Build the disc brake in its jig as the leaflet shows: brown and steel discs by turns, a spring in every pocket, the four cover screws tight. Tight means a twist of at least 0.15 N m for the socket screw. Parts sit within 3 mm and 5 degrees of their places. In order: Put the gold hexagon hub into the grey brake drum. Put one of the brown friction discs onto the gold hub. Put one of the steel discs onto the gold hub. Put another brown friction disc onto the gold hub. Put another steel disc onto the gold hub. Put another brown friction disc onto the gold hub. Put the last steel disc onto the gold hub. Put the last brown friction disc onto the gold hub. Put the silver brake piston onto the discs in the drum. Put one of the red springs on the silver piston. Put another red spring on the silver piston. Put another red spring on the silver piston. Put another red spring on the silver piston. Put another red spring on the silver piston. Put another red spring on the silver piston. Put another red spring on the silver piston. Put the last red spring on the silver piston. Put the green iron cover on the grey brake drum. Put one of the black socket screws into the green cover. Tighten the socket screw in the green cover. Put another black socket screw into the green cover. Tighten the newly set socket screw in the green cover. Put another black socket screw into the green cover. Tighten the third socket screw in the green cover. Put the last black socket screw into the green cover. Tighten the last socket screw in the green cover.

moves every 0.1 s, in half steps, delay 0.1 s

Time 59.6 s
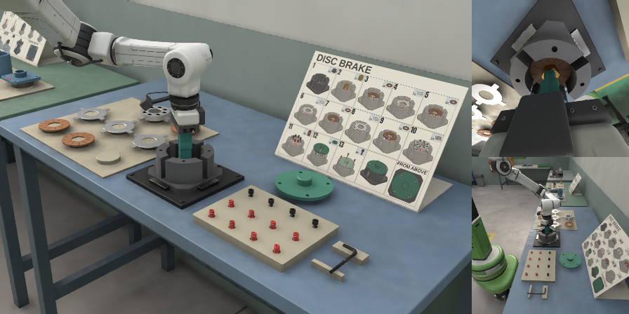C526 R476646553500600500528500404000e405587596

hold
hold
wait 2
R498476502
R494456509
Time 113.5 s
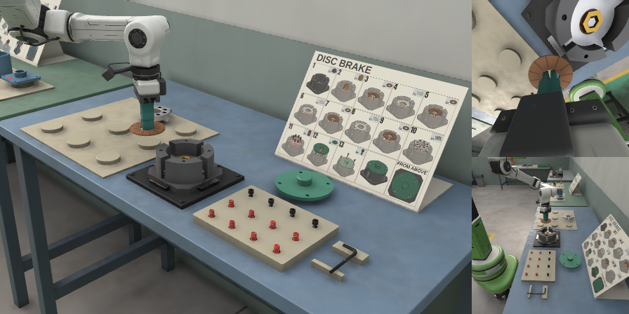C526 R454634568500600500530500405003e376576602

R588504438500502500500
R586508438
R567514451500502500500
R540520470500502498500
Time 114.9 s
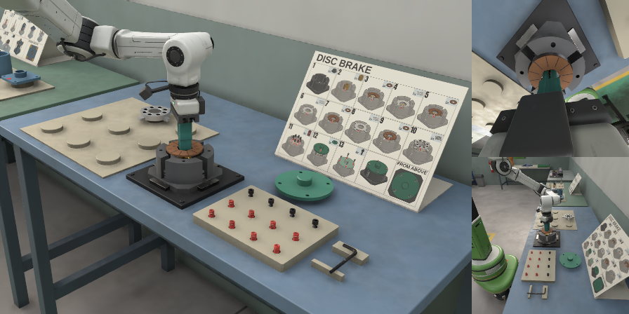C526 R476640553500600500528500404003e407584598

R500524500e496502499
R498520500
R500512500
R500506500
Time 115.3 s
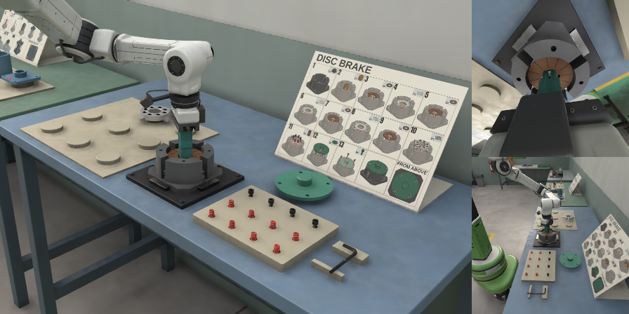C526 R476645553500600500527500404003e406585597

hold
hold
R500498500
R500498500500500500495
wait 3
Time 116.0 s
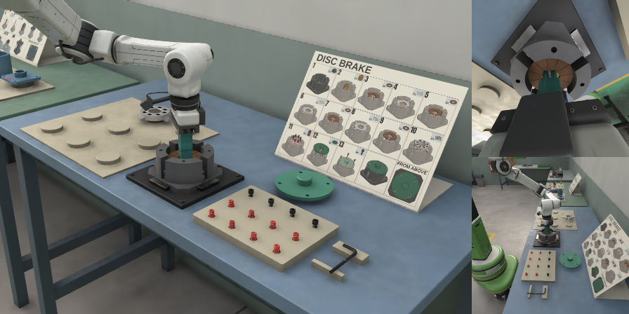C526 R476646553500600500527500404003e406586597

hold
hold
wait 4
R500480502
R496460510
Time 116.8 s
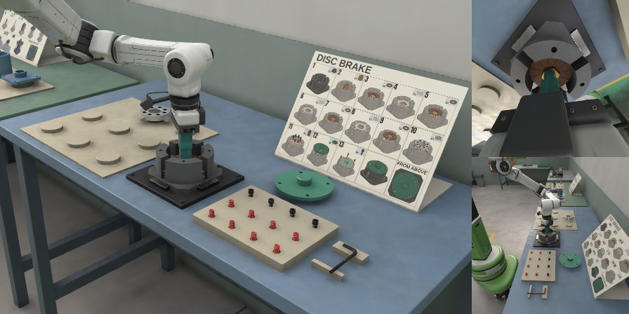C526 R476646553500600500527500404000e406586597

R487452538500504500500
R477458571500506500500
R471470594500506500500
R468482600500508500500
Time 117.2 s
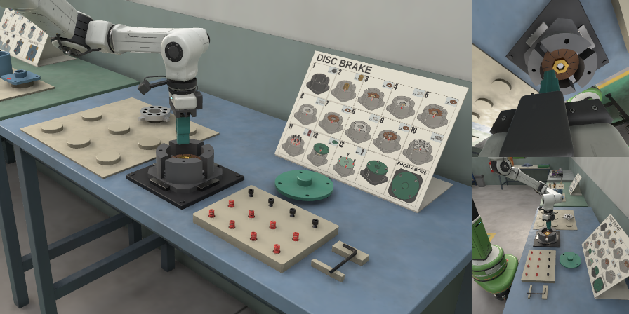C526 R473637561500600500525500403000e401580601

R468490602500508500500e435462521
R468494602500508500500
R468496602500508500500
R468498602500508500500
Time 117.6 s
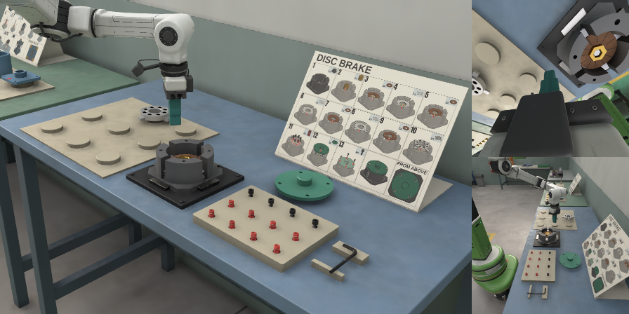C526 R467634582500600500519500402000e387573605

R468500602500508500500
R468500604500508500500
R468500602500508500500e470472507
R468500602502508500500
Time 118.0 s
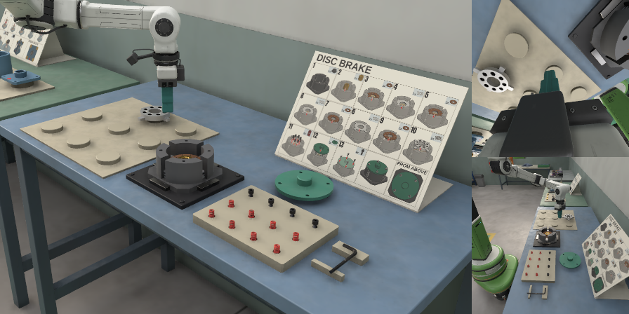C526 R460634604500600499513499401000e377568606

R468502602502508500500
R468506602500508500500
R468512602500508500500
R469520598502508500500
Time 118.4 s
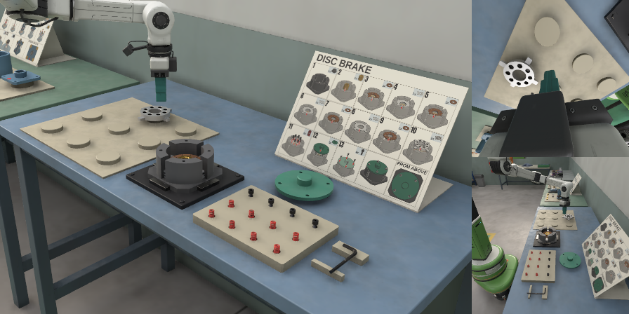C526 R453635626500600499507499400000e374564607

R472534589502506500500e512500502
R477546575500506500500
R486546546
R495536517
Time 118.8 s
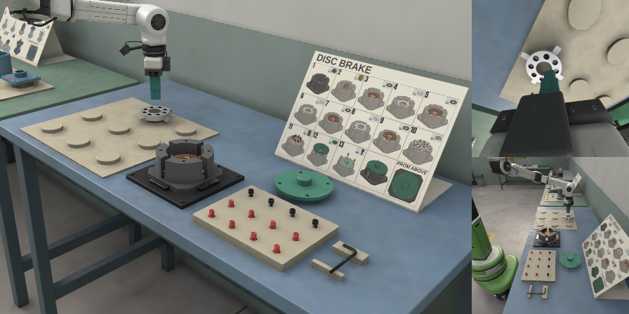C526 R447642645500600499502499400000e376565608

R500522502
R500512498
hold
R500502500
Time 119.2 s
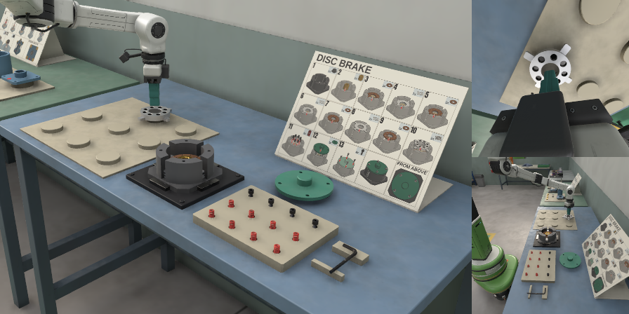C526 R446647648500600499502499400000e378567607

hold
hold
hold
R500510500
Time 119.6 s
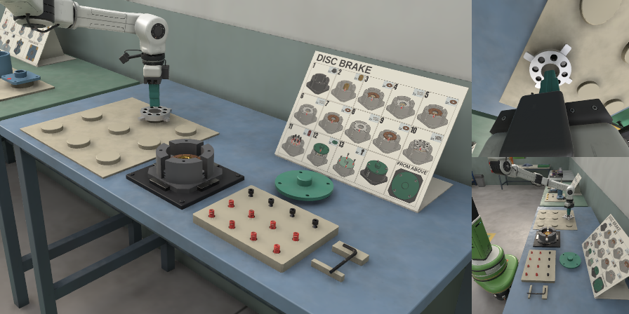C526 R446648648500600500502500400000e378568607

R500522500
R500526500
R500520500
R500512500
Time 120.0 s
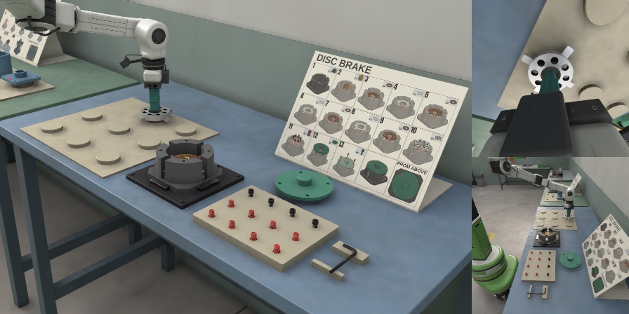C526 R446652648500600499502499400000e379569606

hold
R500500500
hold
R500500500
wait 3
R500498500500498500515
hold
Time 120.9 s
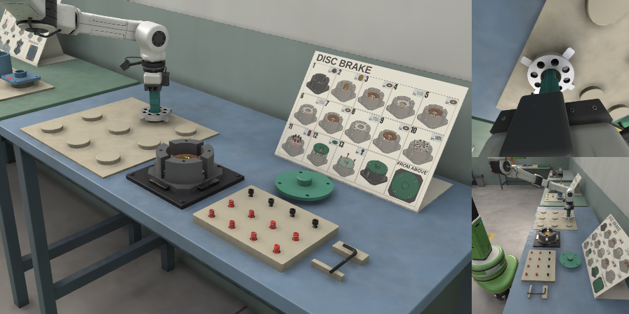C526 R446653648500600500502500400000e379570606

hold
hold
R500500500
hold
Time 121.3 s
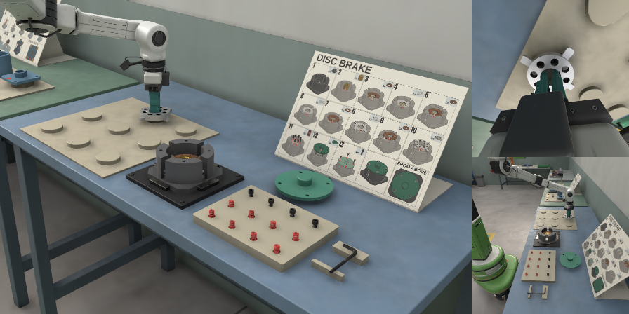C526 R446653648500600500502500400011e379570606

R500488498
R501468496
R504440487e480468511
R512420466e474460512
R519422440e474466508
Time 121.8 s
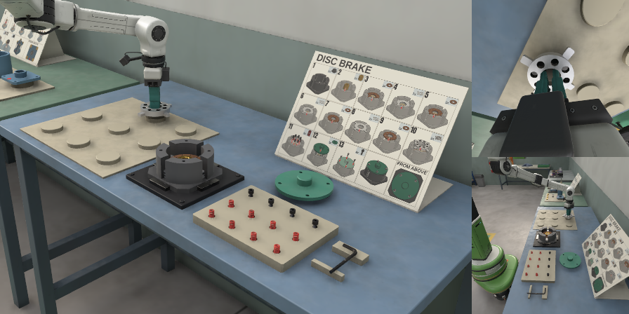C526 R446647647500600500503500400011e377568607

R524434419500502500500e481476505
R529454406e489488502
R532468398e500500500
R533480394e508506499
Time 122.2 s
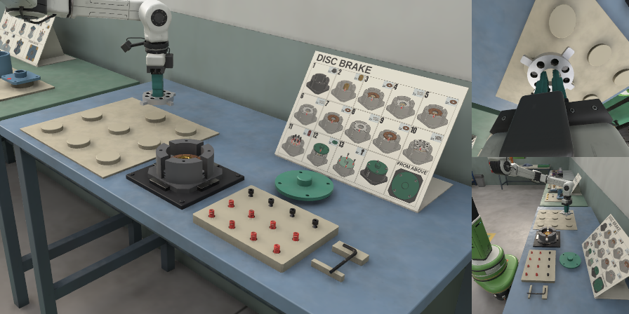C526 R451634631500600500502500400012e373562608

R533488392e516508501
R533494394e524512500
R535494394e531516499
R535496394e539518499
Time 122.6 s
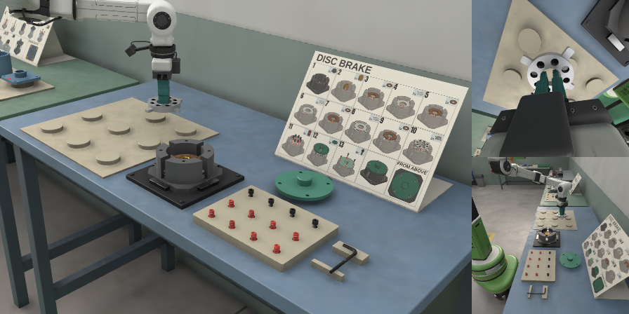C526 R458632609500600500502500400012e376564608

R533496394e545518500
R531496394
R533496394
R532496396
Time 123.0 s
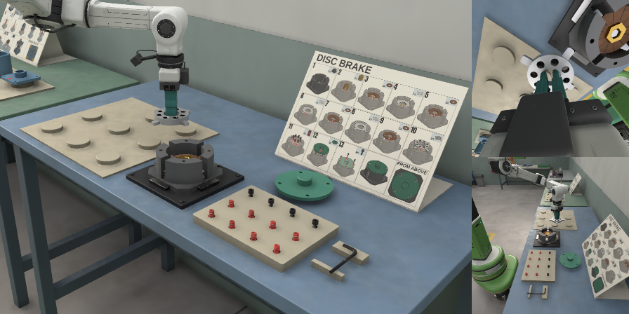C526 R465632587500600500502500400012e385569607

R532498396
R532500398
R532504400e576522481
R524510419
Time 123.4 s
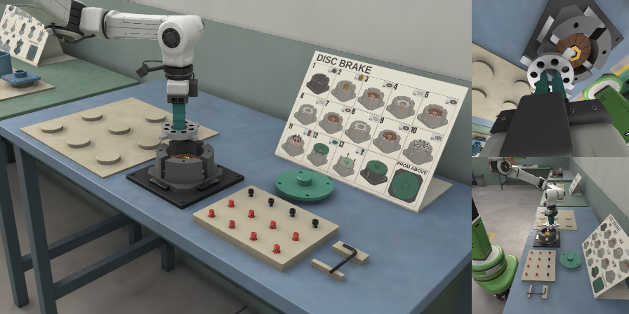C526 R472633565500600500502500400012e400575604

R515518452
R506516479
R501508492
R500500498
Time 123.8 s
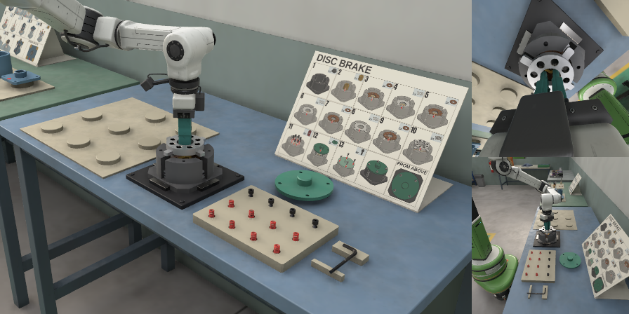C526 R476637553500600500502500400012e409579601

hold
hold
R498498500
R498502500
R498502500
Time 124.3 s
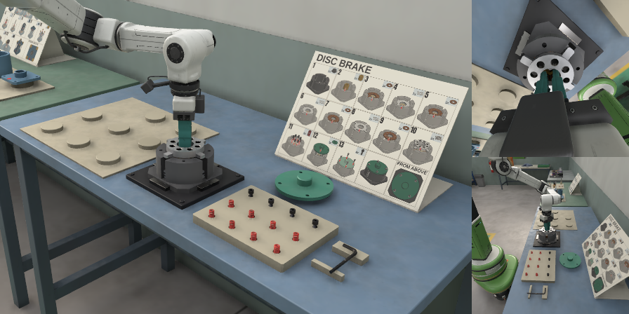C526 R476638553500600500502500400012e409579601

R500502500
hold
hold
hold
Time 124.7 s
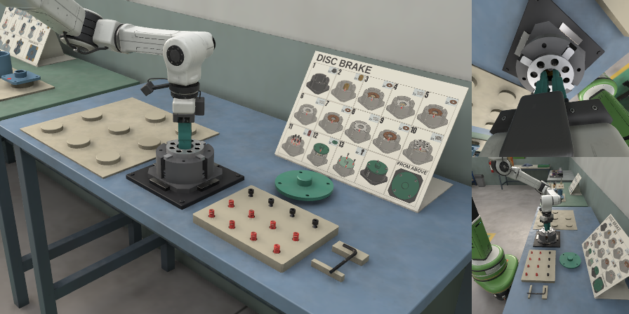C526 R476639553500600500502500400012e408580600

R500506500500498500500
R500516500
R498522500
R498522500
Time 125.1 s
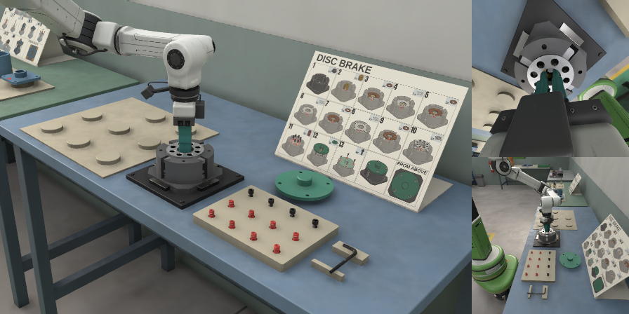C526 R476641553500600500503500400012e408581600

R500516500
R500508500
R500502500
hold
